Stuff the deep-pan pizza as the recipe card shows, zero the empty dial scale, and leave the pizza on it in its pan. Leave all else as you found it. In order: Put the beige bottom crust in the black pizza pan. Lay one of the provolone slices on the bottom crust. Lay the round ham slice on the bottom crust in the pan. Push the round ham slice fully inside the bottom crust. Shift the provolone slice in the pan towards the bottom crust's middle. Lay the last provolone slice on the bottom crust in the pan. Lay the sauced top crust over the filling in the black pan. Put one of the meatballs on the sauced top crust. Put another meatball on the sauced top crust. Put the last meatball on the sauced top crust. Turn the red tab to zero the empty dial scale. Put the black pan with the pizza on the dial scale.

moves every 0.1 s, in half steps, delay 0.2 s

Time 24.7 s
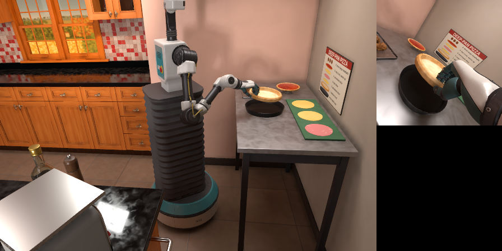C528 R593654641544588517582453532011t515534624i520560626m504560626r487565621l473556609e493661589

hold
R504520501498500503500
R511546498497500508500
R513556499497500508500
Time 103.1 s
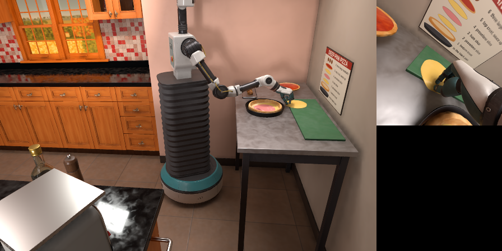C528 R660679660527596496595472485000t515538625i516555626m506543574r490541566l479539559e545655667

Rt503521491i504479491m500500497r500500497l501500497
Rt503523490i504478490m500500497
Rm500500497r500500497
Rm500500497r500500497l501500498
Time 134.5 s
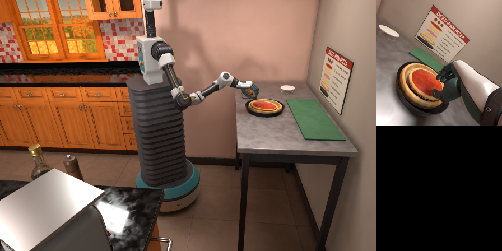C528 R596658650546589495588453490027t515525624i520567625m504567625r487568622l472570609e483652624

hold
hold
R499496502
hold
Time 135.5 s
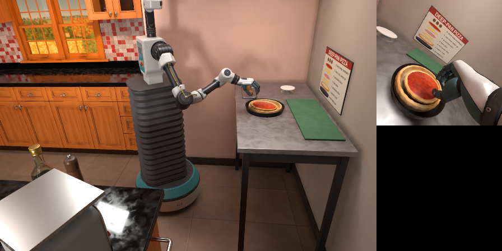C528 R598655647545589495589455489026t516526624i520567625m504567625r487568622l472570609e485649621

R520534468
R512530479
R504524491
R500518500
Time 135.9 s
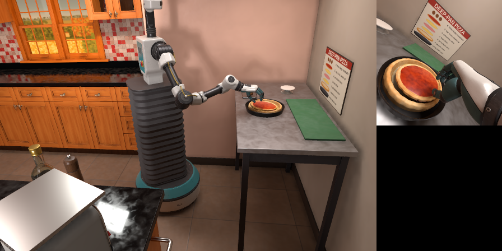C528 R603664639545589495589455489026t515526624i520567625m504567625r487568622l472570609e485647619

R499512502
hold
hold
R499498502t499500500
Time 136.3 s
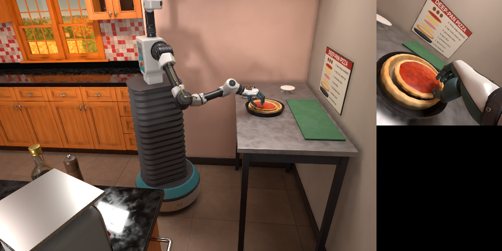C528 R604669638545589495588455489026t515526624i520567625m504567625r487568622l472570609e484649620

hold
hold
hold
Rt500500501
R500498503
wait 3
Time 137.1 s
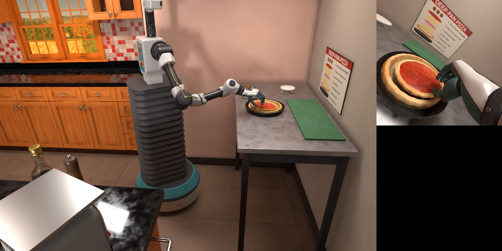C528 R604669638545589495588455489025t515527625i520567625m504567625r487568622l472570609e484649621

Rt500498500
hold
R502500501
R503500502
R504500505
R504498505t500498500
R504498505
R505498503t500497500
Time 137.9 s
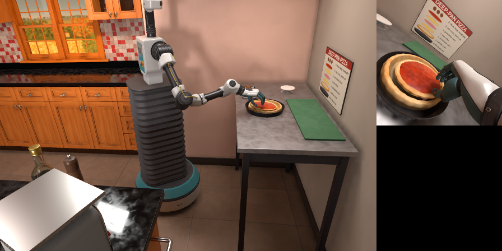C528 R604669638545589495588455489025t515527624i520567625m504567625r487568622l472570609e484649622

R504500505
R504500505
R504498505
hold
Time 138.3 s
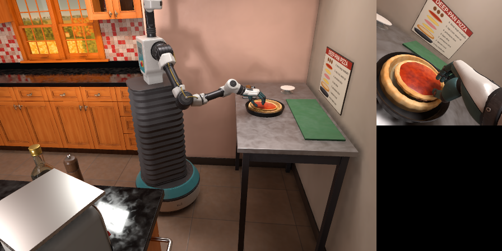C528 R605669639545589495589455489026t515526624i520567625m504567625r487568622l472570609e485650623

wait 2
R499500502
Rt501499501
R499502502
R499504502
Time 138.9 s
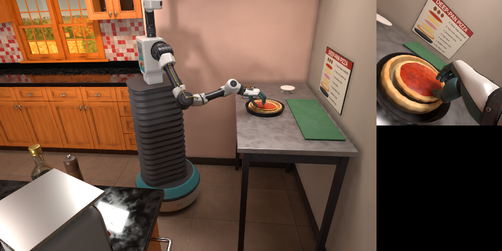C528 R606669639545589495588455489026t515526624i520567625m504567625r487568622l472570609e486650624

hold
R500504500
R502504501
hold
R502506501
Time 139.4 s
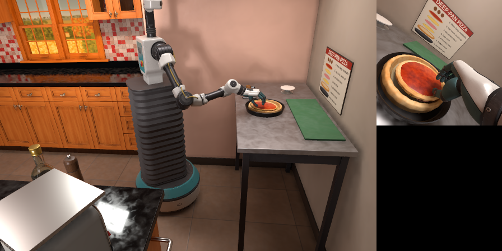C528 R606670639545589495588455490024t515528624i520567625m504567625r487568622l472570609e486650624

Rt500496500
Rt500495500
R499502502
Rt499494501
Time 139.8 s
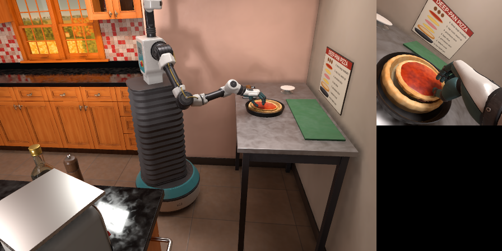C528 R606670639545589495588455490023t515529624i520567625m504567625r487568622l472570609e486651624

Rt499493501
Rt499493502
Rt499492502
R499490502t499484501i501508500m500507500r500507500l500507500
R499470502t500482501
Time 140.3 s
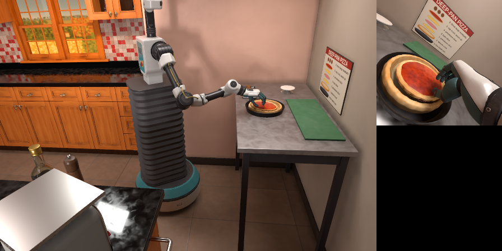C528 R606670639545589495588454490023t515528624i520567625m504567625r487568622l472570609e486651624

R500446510t500482500
R503432524t500495500
R503434534t500505499
R505444535t500508500
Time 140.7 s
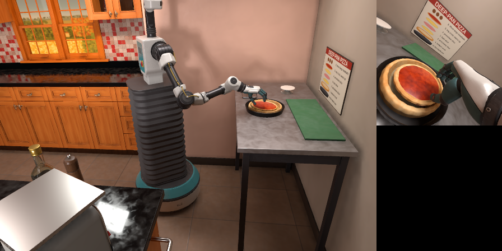C528 R606663640545589495589455489048t515511625i521574625m504574625r487574622l472576609e487649623

R503460527t500507500
R501478516
hold
hold
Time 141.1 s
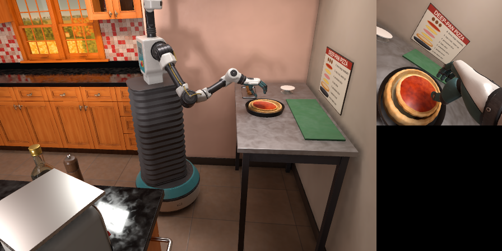C528 R607654646545589495588455489041t515518624i521575625m504574625r487575622l472576609e492649627

hold
Rt500499500i500501501m500501500
Rt500493501i500509502m500506501r501495498l501499500
Rt500481501i501516502m501516502r501481487l503485497
Rt500473499i502525499m502525501r502465464l506466481
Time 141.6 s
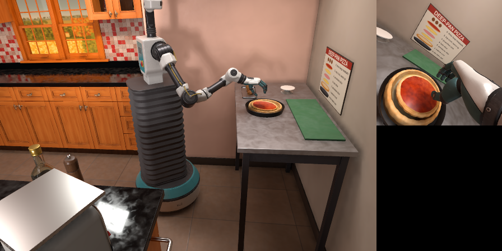C528 R607654646545589495589455489040t515519625i521575625m504574625r487575622l472576609e492650628

Rt500476497i502523497m502526499r502471455l506465463
Rt500485497r502485462l505479457
Rr501498481l502494472
hold
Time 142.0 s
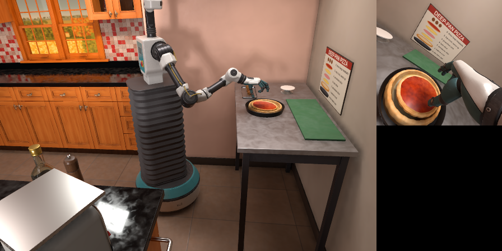C528 R607654646545589495588455489089t515495625i523600626m506598627r489541589l478544591e492650628

Rr500500498l500500498
Rr500500498l500500498
Rr500500498
Rr500500498l500500498
R498494503t500504501i500497501m500497500r500501497l500501497
R495496524496494502500t500518501i500484501m500488500r500501498
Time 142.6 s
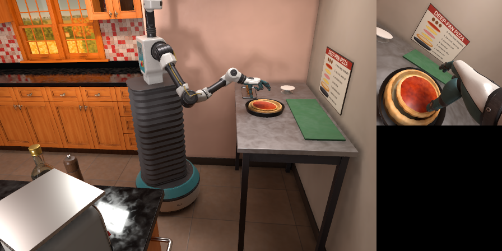C528 R607654646545589495589455489096t515488623i524606624m506606625r490539568l479538562e492650628

R495498553494486505500m500488500
R494500584491476509500t500514500i500487500m500488500
R493500600489470512500t500507500i500490500m500488500
R491500609488468514500t500506500i500494500m500489500
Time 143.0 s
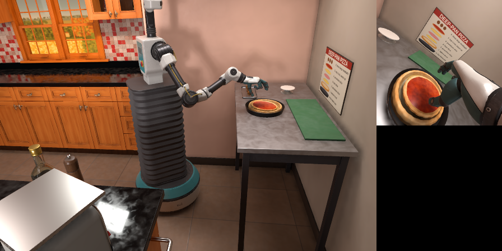C528 R607654653543590495590457497074t515504624i523591625m506595625r490540566l479539559e493651632

R490500611488468514500i500495500m500495500
R493500610486468512500i501500500m501500500
R491500609486468512500t500507500i500497500m500499500r500500499
R491502609487466515500t500501500i500499500m500499500r499500500
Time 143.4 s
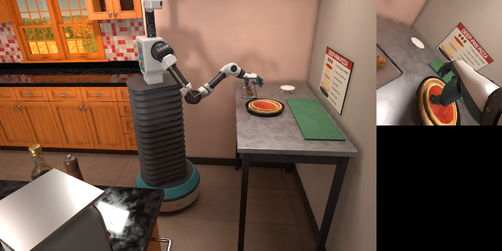C528 R605655676536593496592466521058t515511624i523584625m506584625r490540566l479539559e498656652

R491502604487466515500t500506500i500496500m500496500r500500499l500500499
R491506604488468514500t500497500i500501500m500498500r500500501l500499500
R492512602490472510500i500501500
R491514589491476509500i500501500l500500501
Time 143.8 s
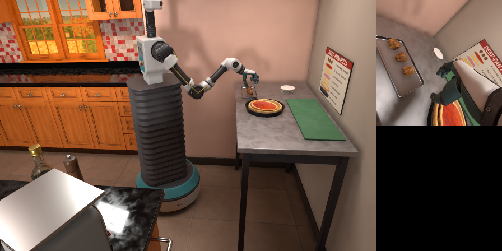C528 R604656698527596494587478545052t515515624i524581625m506583625r490540566l479539559e503655673

R493514569493480507500
R494510543495486504500
R496504519498494503500r500500499
R498498506
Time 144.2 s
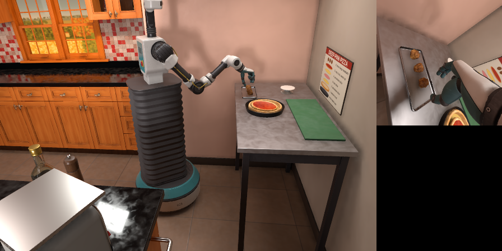C528 R602660714522597492579487560056t515512624i524582625m506582625r490540567l478539560e505651688

R497496500500500500500
hold
hold
hold
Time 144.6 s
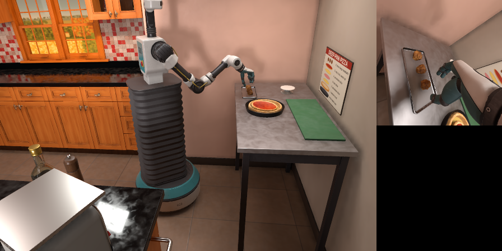C528 R602660716521597492578488561056t515511624i524582625m506582625r490540566l478539560e505650689

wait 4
R507518507
R518540513
R520548514
R515544510
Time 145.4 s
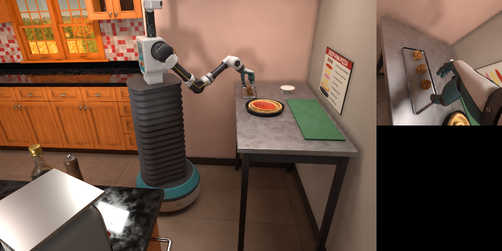C528 R603663716521597492578488561056t515511624i524582625m506582625r490540566l478539560e505650689

R507542507
R500540503
R497536500
R497530500
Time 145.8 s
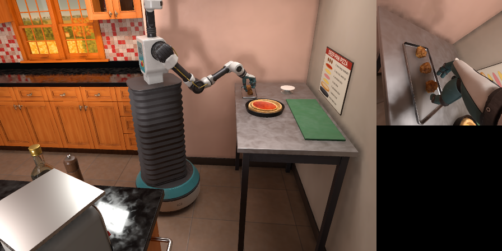C528 R607673718521597492578488561056t515511624i524582625m506582625r490540566l478539560e505650690

R499518502
R499506502
hold
hold
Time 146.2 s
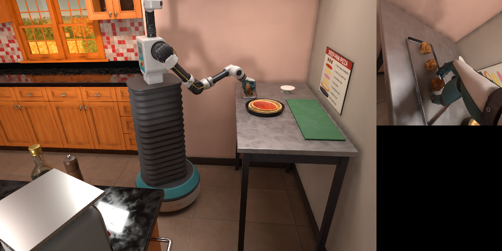C528 R607679718521597492578488561056t515511624i524582625m506582625r490540566l478539560e503651689

Rt500505500i500495500m500495500
hold
Rt500505500i500495500m500495500
Rt500504500i500495500m500495500
Rt500504500i500495500m500495500
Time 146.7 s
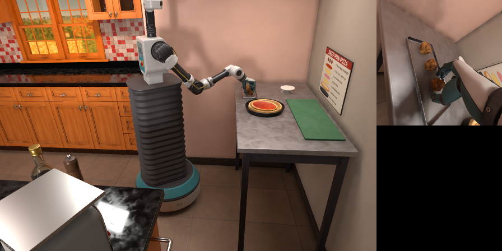C528 R607679718521597492578488561048t515515624i524578625m506578625r490540566l478539560e503651689

Rt500504500i500495500m500495500
Rt500504500i500495500m500495500
Rt500503500i500495500m500495500
Rt500499500i500495500m501500500
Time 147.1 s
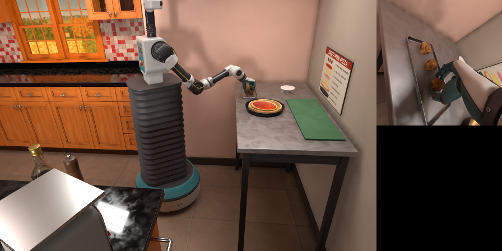C528 R607679718521597492578488561038t515519624i524572625m506573625r490540566l478539560e503651689

Ri500495500m500501500
Ri500495500
Rt500503500i500499500m500498500
Rt501508499i499498499m500495499r500500499l501500498
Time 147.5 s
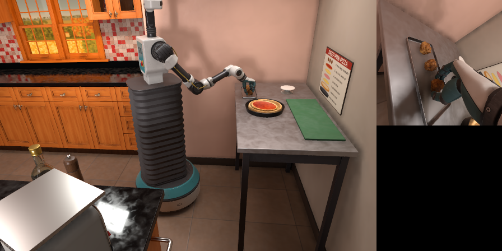C528 R607679718521597492578488561036t515518624i524567626m507572626r490540566l478539560e503651689

Rt501507499i499499499m500496499r500500497
Rl501500497
R497496500t500506499i500497499m500497499r500500497
Rt500507499i500496499r500500497l500500497
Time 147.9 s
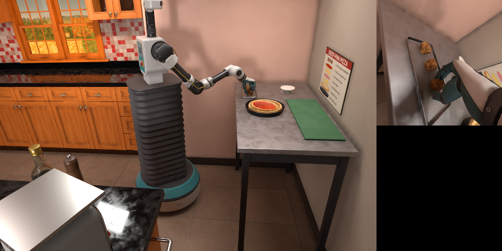C528 R607679718521597492578488561033t515520624i523567625m506570625r490540564l479539558e503651689

Rr500500497
Rt500508499m500496499r500500497l500500498
Ri499496499r500500497l501501498
R497484500
R497462500m500496499r500501498l500501498
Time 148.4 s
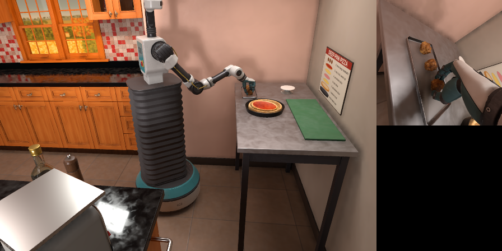C528 R607679718521597492578488561032t515521624i524566625m507570625r490540560l479539555e503651689

R497442498
R495434489498500499500
R495430472497498498500r499501499l500501499
R496426453495498497500
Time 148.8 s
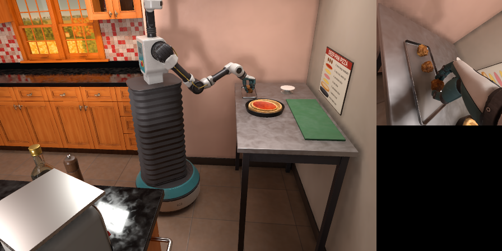C528 R606673718521597492578488561031t515522624i523566625m507569625r490540558l479541553e505650689

R494434432495498497500
R494452415493500495500t501508499i500496500r500502499
R493472402491498491500
R494486398491498491500
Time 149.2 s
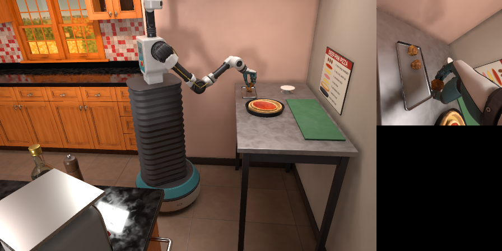C528 R606659708524597490577488562030t515522624i523566625m507569625r490541557l478542552e508649684

R492494397490498493500
R493496399490498493500
R494498398490498493500
R494498398491498491500t501508499i500494499m499495499
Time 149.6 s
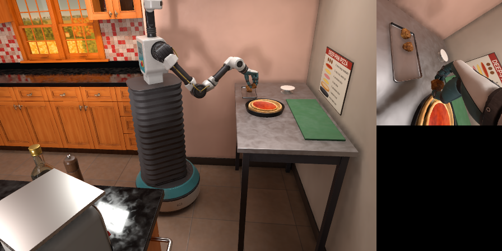C528 R606656687529594484576487564029t515523624i524565626m507569625r490543556l478542552e508652665

R494500401491498491500
R494504405490498493500t501509499l500500499
R494506418492498494500t501510498
R495506438
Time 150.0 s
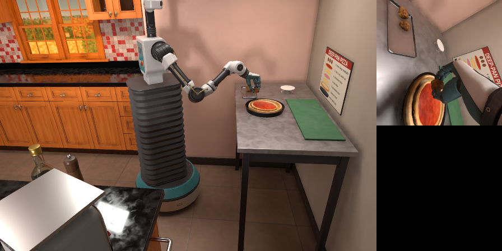C528 R605656666534591479574487566029t515522624i524564626m506568625r490543556l478542552e503649641

R497502463497500498500i499495498
R497500483t501510498m500496499
R498498496498500499500
hold
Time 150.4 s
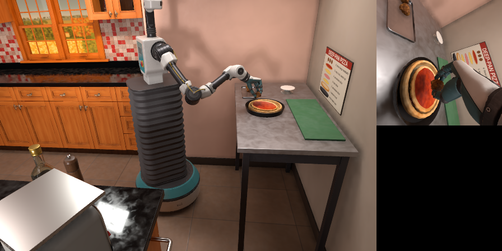C528 R604658651537590475573488567028t515523624i524564626m506567625r490543556l478542551e499644625

Rt501511498m500496499
hold
hold
R499520502
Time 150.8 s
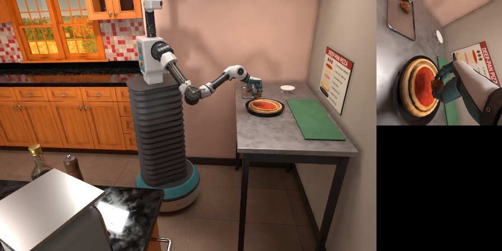C528 R604658651538589475573488567027t515523624i524564625m506567625r490543556l478542551e498643624

R500544500
R498548499
R499534502
R499526502
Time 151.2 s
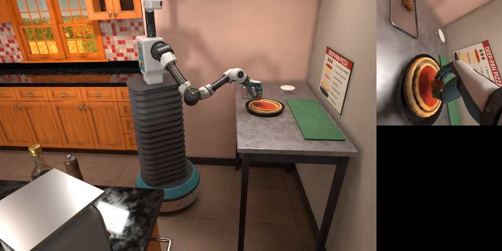C528 R605664650537589475573488567027t515523624i524564625m506567625r490543556l478542551e497645626

R497524500
R497514500
hold
hold
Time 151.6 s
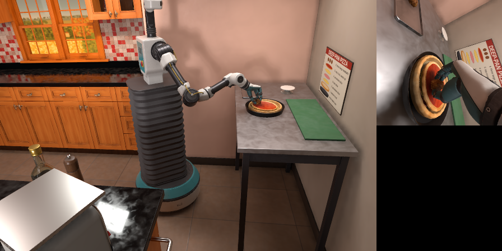C528 R605670650538589475573488567027t515524624i524564625m506567625r490543556l478542551e495647627

Rt502511498i499494499m500495499
Rt501506499i499497499m500498499
R499496502t500499500i500499500m500499500
R499494502t500497500i500502500m500502500
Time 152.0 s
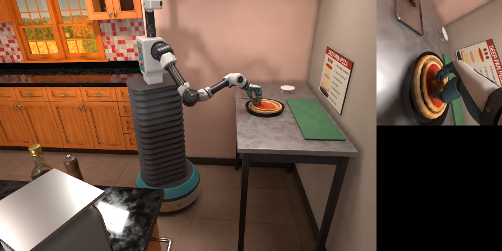C528 R605670650538589475573488567026t514524624i524564625m506567626r490543556l478542551e495648627

Rt500496500i500504500m500504500
R498492503t501490500i500514500m500512500r500499502l500499501
Rt501488500i500517500m500514500r500498504l501497503
R497482500t501492500i500513500r500499503l501498505
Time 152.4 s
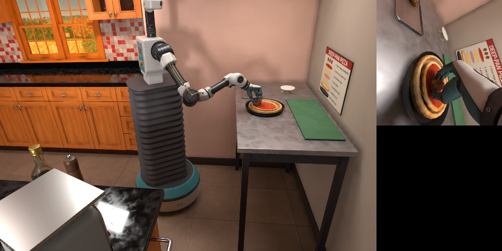C528 R605670650537589475573488567033t514520624i524567625m506570626r490543556l478542551e495648627

R497464500m500505500r500499506
R498446506r500499505
R498436516r500499505l500501503
R498444540502496501500
